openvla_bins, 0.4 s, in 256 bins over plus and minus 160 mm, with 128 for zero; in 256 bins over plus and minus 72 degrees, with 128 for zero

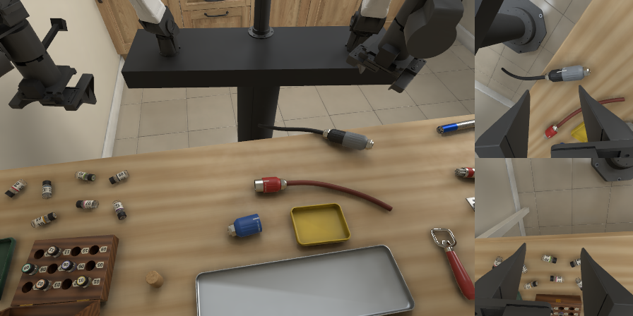R -370 -136 600, -3 57 82, 100 3 1, 75. L 311 -180 578, -7 51 86, 74 61 -30, 67. Camera 1344, -1 -58 -82

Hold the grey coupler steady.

128 128 128 128 128 128 255 129 157 131 130 152 182 218
